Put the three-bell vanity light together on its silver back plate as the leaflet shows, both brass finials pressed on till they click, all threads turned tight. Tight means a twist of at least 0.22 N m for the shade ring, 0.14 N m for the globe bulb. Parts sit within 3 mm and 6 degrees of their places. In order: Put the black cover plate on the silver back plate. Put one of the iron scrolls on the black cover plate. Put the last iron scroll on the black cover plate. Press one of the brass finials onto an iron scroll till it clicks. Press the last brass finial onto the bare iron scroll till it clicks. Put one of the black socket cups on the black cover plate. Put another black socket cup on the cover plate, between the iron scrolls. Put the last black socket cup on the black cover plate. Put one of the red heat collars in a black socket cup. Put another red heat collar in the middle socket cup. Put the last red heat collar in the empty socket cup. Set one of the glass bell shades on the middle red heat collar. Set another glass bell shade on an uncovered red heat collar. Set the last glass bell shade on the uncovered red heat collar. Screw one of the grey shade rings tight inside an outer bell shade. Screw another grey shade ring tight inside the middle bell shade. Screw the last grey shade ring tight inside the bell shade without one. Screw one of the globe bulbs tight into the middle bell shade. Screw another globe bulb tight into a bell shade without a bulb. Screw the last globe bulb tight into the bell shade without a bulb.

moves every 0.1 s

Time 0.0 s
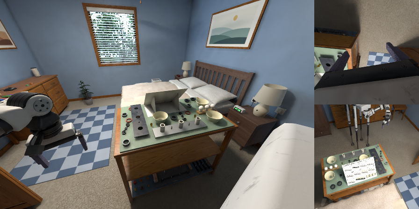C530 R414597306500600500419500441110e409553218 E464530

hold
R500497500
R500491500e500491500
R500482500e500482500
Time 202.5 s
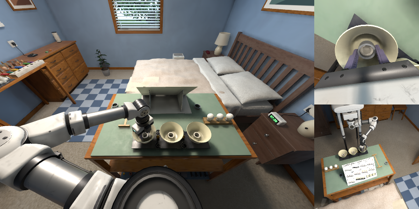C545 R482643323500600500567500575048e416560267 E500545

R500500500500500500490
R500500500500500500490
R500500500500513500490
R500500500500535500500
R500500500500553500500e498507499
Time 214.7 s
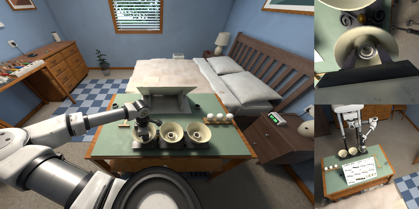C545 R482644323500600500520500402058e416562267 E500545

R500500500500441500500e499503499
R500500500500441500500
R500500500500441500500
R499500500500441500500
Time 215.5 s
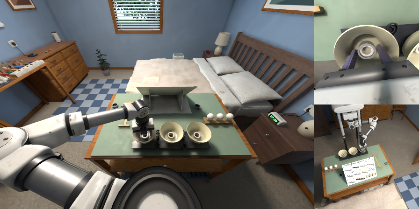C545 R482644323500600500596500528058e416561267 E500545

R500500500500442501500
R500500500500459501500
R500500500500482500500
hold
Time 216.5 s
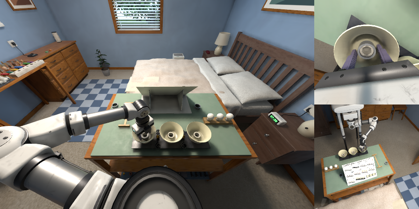C545 R482644323500600500573500568058e416560267 E500545

hold
hold
R500500500500500500490
R500500500500502500490
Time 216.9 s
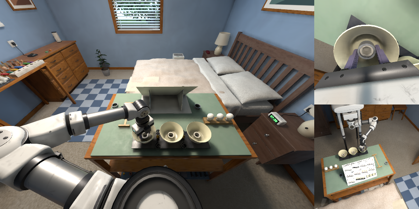C545 R482644323500600500573500568048e416560267 E500545

R500500500500518500490
R500500500500540500500
R500500500500554500500
R500500500500558500500
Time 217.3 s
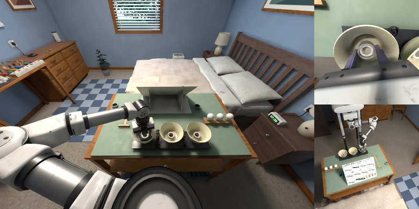C545 R482644323500600500598500519048e416560267 E500545

R500500500500558500500
R500500500500558500500
R500500500500558500500e498505499
R500500500500558500500
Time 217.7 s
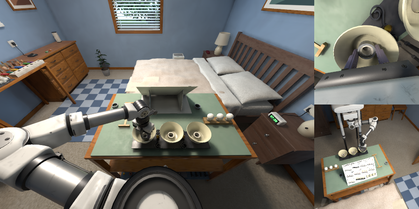C545 R482644323500600500581500442048e416562267 E500545

R500500500500558500500
R500500500500558500500
R500500500500558500500
R500500500500558500500
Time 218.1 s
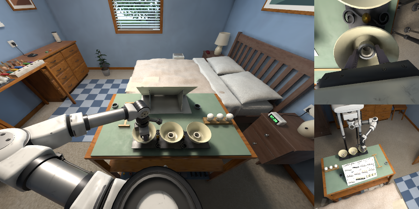C545 R482645323500600500513500401048e416562267 E500545

R500500500500558500500
R500500500500558500500
R500500500500558500500
R500500500500558500500e499505499
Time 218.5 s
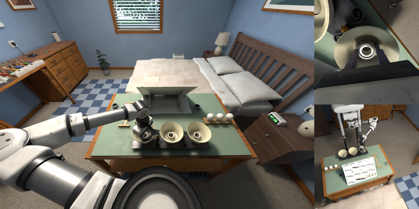C545 R482645323500600500437500423048e416562267 E500545

R500500500500558500500
R500500500500557500500
R500500500500549500500
R500500500500538500500
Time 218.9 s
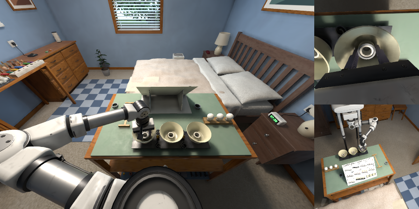C545 R482645323500600500401500485048e415563267 E500545

R500500500500528500500
R500500500500521500500
R500500500500517500500
R500500500500514500500
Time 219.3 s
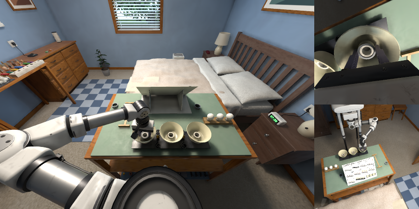C545 R482645323500600500401500513048e415563266 E500545

R500500500500509500500
hold
hold
R500500500500501500510
hold
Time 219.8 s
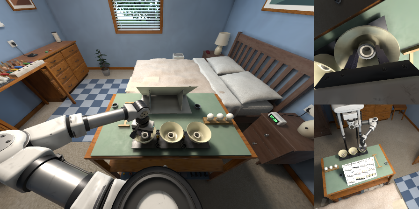C545 R482645323500600500402500518048e415563266 E500545

hold
hold
R500499500
R498485501499497500500
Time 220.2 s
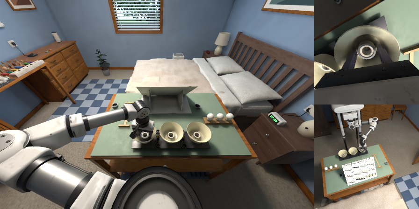C545 R482644323500600500402500519058e415563266 E500545

R496467504499491500500
R486457514499478500500
R473459525498466500500
R462468536497457499500
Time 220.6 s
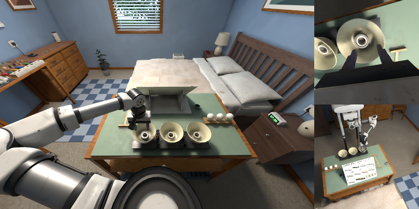C545 R476630328500600498400500491058e416555264 E500545

R457477542496452499500
R456486543496449498500
R456491543497448498500
R458495542498448498500
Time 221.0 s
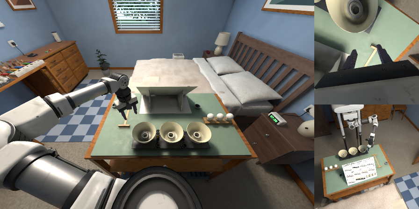C545 R458623345506600495430500429058e418552267 E500545

R459498541498447498500
R460500540499447497500
R460502541500447497500
R460504542501448497500
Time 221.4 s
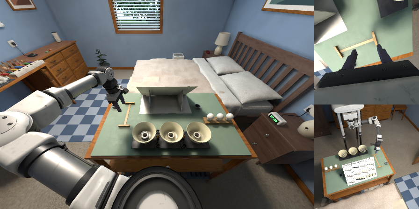C545 R441622361512599499497500400058e420554273 E500545

R460507543501448497500
R460512544502447497500
R460517545502447498500
R461525545503448498500
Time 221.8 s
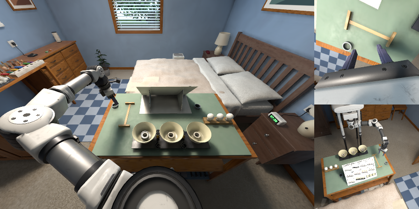C545 R425626378513599510566499425058e423558283 E500545

R463533545503450499500
R469542540503454500500
R477548534503459500500
R486544523503470501500
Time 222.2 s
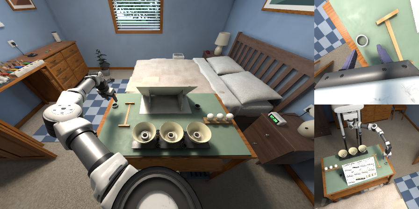C545 R412641394505598520598499481058e429569296 E500545

R493534514502481501500
R498520507502491501500
hold
hold
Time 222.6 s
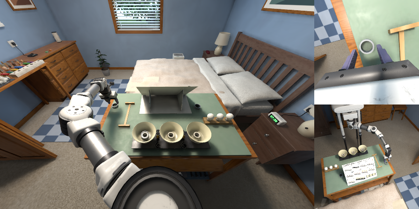C545 R410651398501597522600500499058e431574300 E500545

hold
R500506499
R500512500
R500517501
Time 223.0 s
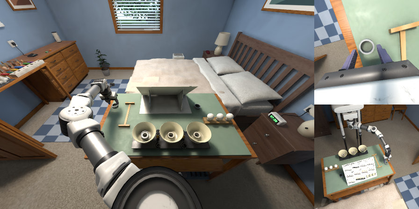C545 R410653398500597523600500498058e431576300 E500545

R501518504
R501515503
R501510503
R499504501
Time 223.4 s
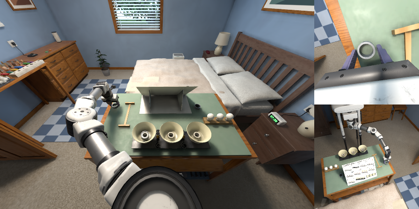C545 R410659399500597523600500498058e433580302 E500545

hold
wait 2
R500500500500500500460
R500500500500500500460
R500500500500500500460
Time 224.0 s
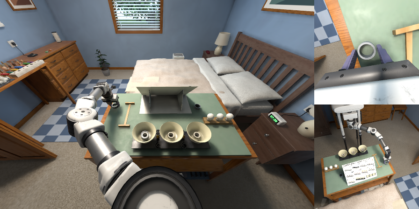C545 R410659399500597523600500498057e433580302 E500545

hold
R500500500500500500460
R500500500500500500490
R500496500500500500490
R501480499500498500490
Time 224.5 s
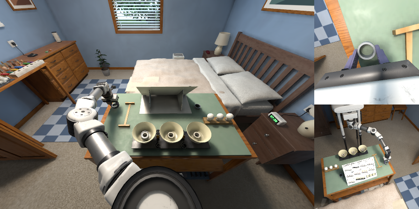C545 R410659399500597523600500498048e433580302 E500545

R503460498500495500500
R508444494500492500500e493458487
R515440490500490500500e494451484
R524443483499489500500
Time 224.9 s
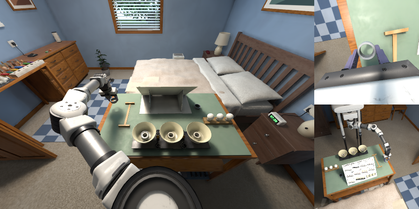C545 R413640397498597523600501508048e430565297 E500545

R533449477499487499500
R542460470499486499500e494459470
R547469466499485499500e490475469
R551479464499484499500e486494471
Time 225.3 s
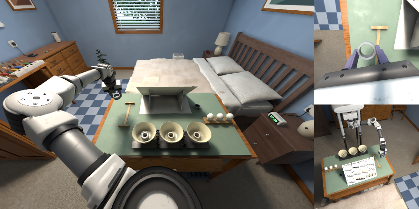C545 R426624388494597522597500525048e428548285 E500545

R553486463499484500500e484508476
R554492462500483500500e488508483
R555496462500483500500e492508490
R555499461499483499500e497502495
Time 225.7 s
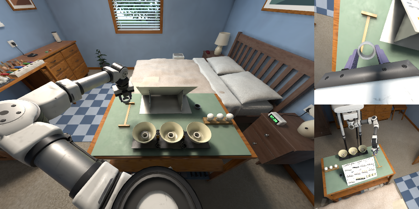C545 R450618371488597520587500549048e423550277 E500545

R555501461499483499500e498507501
R555500461499482500500e502503507
R556501461500483500500
R556501461499483500500e507502517
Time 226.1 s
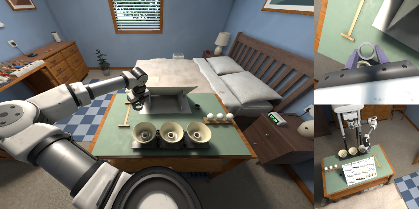C545 R473618355484597517573500568048e424550279 E500545

R556501461499484499500e509506522
R556503462499484499500e514502527
R555506462500485500500e521494530
R556510461500485500500
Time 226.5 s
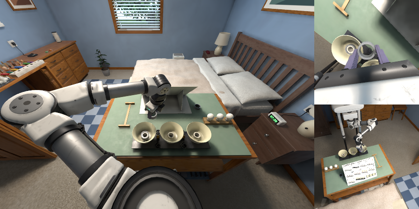C545 R495619340481597513556500583048e429550289 E500545

R554514462499486500500
R550522465499488499500
R544530469499489499500
R530533479500492499500
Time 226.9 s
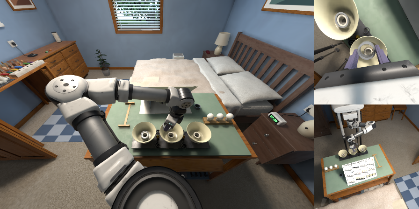C545 R516627326479597509540500591048e442549304 E500545

R517529489500495500500
R506518496
R502507499500499499500
hold
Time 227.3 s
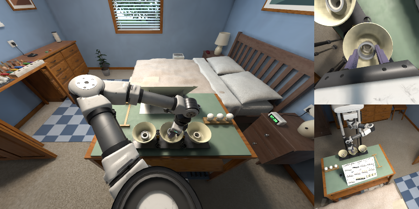C545 R520636323479597508536500593048e447552310 E500545

hold
hold
R499501501501500501500
R499503501
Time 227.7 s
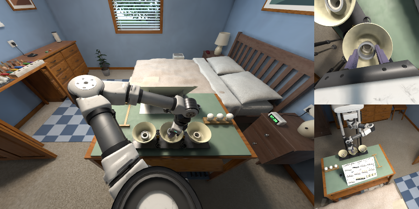C545 R520636324479597509536499593048e447553310 E500545

R500505501
R500505500501500500500
R500505500
R500505500
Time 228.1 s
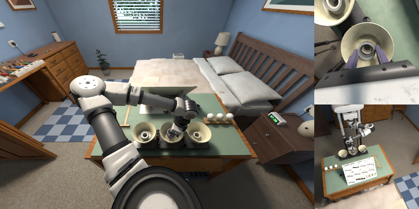C545 R520638324478597510536499593048e447553310 E500545

R500505500
R500505500
R500505500
R500505500
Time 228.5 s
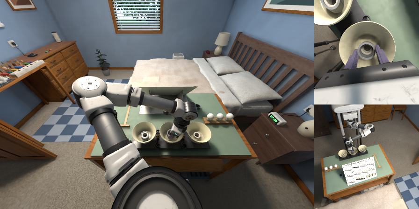C545 R520640324478597510536499593048e448554311 E500545

R500505500
R500505500
R500505500
R500505500
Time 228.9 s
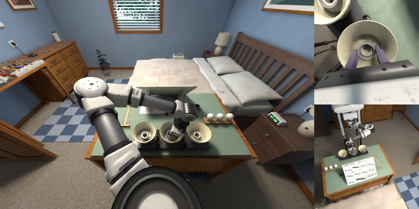C545 R520642324478597510536499593048e448555312 E500545

hold
hold
R500500500
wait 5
R500500500500500500510
hold
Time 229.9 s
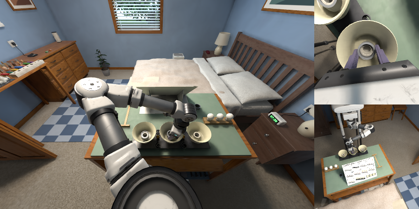C545 R520642324478597510536499593048e448556312 E500545

hold
hold
R500500500497498494500
R501500500492493483500
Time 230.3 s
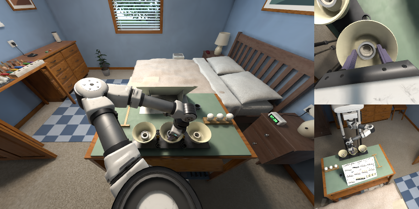C545 R520642324481598508535499594058e446556311 E500545

R500499500491492479500
R500499501495495486500
hold
hold
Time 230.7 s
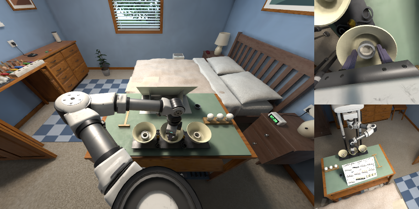C545 R520642324500600500528500596058e436563303 E500545

hold
R499500499500500500460
R500500499500500500460
R500500500500500500460
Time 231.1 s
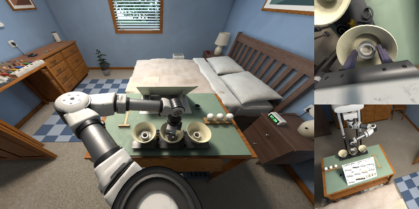C545 R520642324500600500528500596058e435563302 E500545

hold
hold
R500500500500500500460
R500500500500500500490
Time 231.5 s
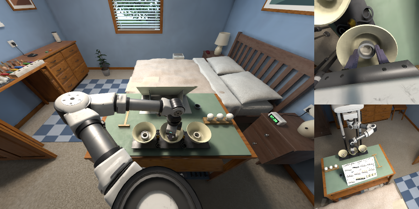C545 R520642324500600500528500596047e435563302 E500545

R500500500500500500490
R500500501500510500490
R500500501500533500500
R500501500500552500500
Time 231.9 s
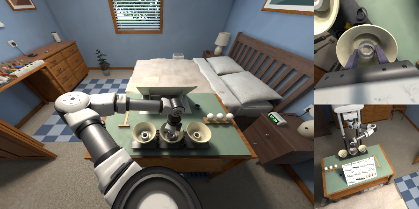C545 R520642324500600500554500584047e435563303 E500545

R500501500500560500500
R500501500500561500500
R500501500500561500500
R500501500500561500500
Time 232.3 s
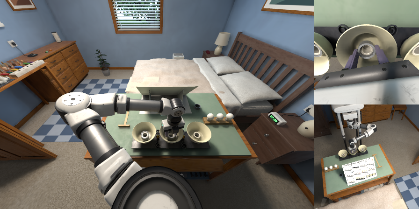C545 R520642324500600500599500514047e435564303 E500545

R500501500500561500500
R500501500500561500500
R500501500500561500500
R500501500500561500500e499506500
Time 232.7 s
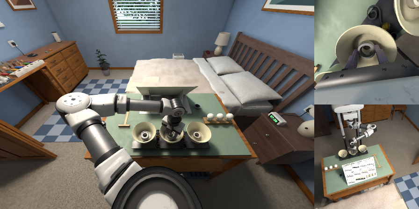C545 R520642324500600500576500435047e435564303 E500545

R499501500500561500500
R499501500500561500500
R499501500500561500500
R499501501500561500500
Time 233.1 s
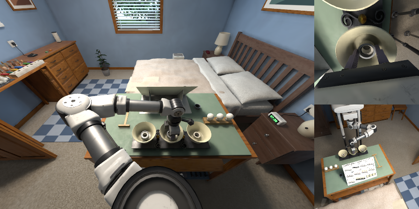C545 R520642324500600500500500400047e435565303 E500545

R499501501500561500500
R499501501500560500500
R499501501500560500500
R499501501500561500500
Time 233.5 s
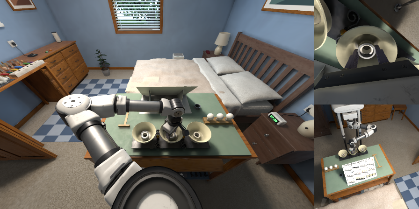C545 R520642324500600500425500434047e435565303 E500545

R499501501500561500500
R499501501500561500500
R500501501500561500500
R500501501500561500500
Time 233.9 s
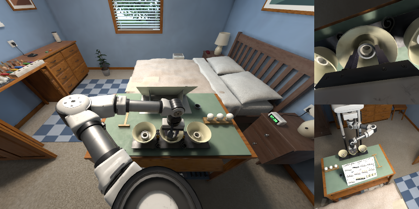C545 R520642324500600500401500514047e435566303 E500545

R500501501500561500500e498505500
R500501501500561500500
R500501501500561500500
R500501501500550500500
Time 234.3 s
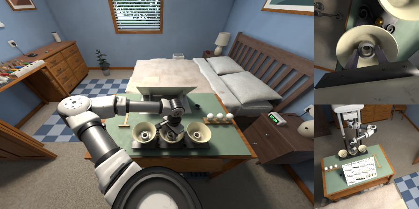C545 R520643324500600500445500584047e435567303 E500545

R500501501500527500500
R500501501500509500500
hold
hold
R500500500
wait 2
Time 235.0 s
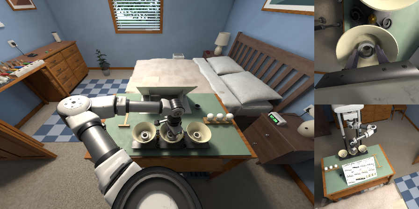C545 R520643324500600500458500591047e435567302 E500545

hold
R500500500500500500511
hold
hold
hold
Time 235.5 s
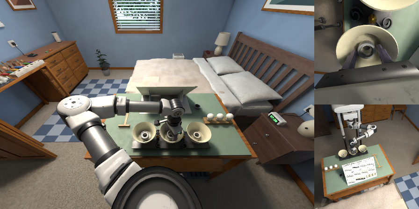C545 R520643324500600500458500591058e435567302 E500545

R500500500500492500500
R500501501500471500500
R500501501500451500500
R500501500500442500500
